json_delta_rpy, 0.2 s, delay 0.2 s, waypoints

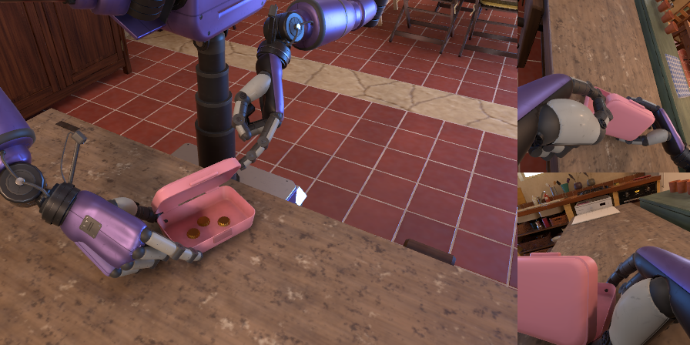R 436 -767 25, 30 68 -67, 92 -38 2, 87, tips 26 4 218, 27 154 220, 11 79 110, -18 75 98, -39 73 89. L 410 -538 185, -50 -81 -30, -77 25 59, 0, tips 57 -136 166, 51 -191 212, 9 -70 112, -17 -66 103, -38 -66 96. Camera 934 -1274 766, -38 68 -62, 87 49 1

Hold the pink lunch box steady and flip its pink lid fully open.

{"right": {"position": {"x": 0.0, "y": 0.2, "z": -2.0}, "rotation": {"roll": -0.1, "pitch": -0.5, "yaw": -0.9}, "grip": 0.42, "thumb": {"thumb_x": 0.8, "thumb_y": 34.9, "thumb_z": -0.1}, "index": {"index_x": 1.8, "index_y": -32.7, "index_z": -1.1}, "middle": {"middle_x": 0.0, "middle_y": 0.0, "middle_z": -0.1}, "ring": {"ring_x": 0.0, "ring_y": 0.2, "ring_z": -0.4}, "little": {"little_x": 1.0, "little_y": -0.3, "little_z": 0.4}}, "left": {"position": {"x": -29.7, "y": 12.3, "z": 7.1}, "rotation": {"roll": -0.4, "pitch": 0.4, "yaw": -2.0}, "thumb": {"thumb_x": 0.0, "thumb_y": 0.0, "thumb_z": -0.1}, "index": {"index_x": -0.5, "index_y": 2.7, "index_z": 0.9}, "middle": {"middle_x": 0.0, "middle_y": -0.2, "middle_z": 0.4}, "ring": {"ring_x": -0.1, "ring_y": -0.1, "ring_z": 0.0}, "little": {"little_x": 0.4, "little_y": 0.0, "little_z": -0.1}}}
